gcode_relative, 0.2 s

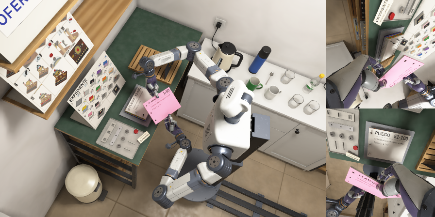R 441 -195 229, -68 61 -41, 31 -27 -91, 0, tips 14 39 124, 24 52 125, 6 53 125, -11 43 56, -22 42 51. L 346 -104 170, 43 -83 36, -34 22 91, 23, tips 15 -27 125, 24 -64 126, 7 -65 125, -10 -40 66, -22 -39 59. Camera 398 645 1703, -1 -46 -89, -98 -17 10

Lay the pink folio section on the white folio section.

T1 G91 G1 X0.0 Y0.0 Z0.0 A0.0 B0.0 C0.0 S0.3
T2 G91 G1 X3.6 Y-7.7 Z2.9 A0.0 B0.0 C0.0 S13.2
T2 M100 (thumb) 0.0 -3.1 0.1
T2 M100 (index) 0.0 4.9 0.1
T2 M100 (middle) 0.0 3.3 0.1
